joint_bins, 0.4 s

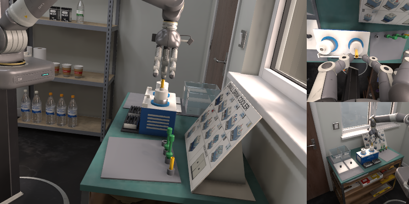R joints -1 42 46 74 -60 92 85, 631 286 263, 2 -5 -100, 41 -91 5, 23, tips 0 -24 176, 30 124 157, 0 22 178, -30 123 158. Torso joints 729. Base. Camera 1107 -781 507, -41 86 -31, 88 46 11

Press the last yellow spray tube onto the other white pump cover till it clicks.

140 131 120 115 129 133 117 39 128 128 128 128 128 128 128 128 128 128 128 128 128 128 128 128
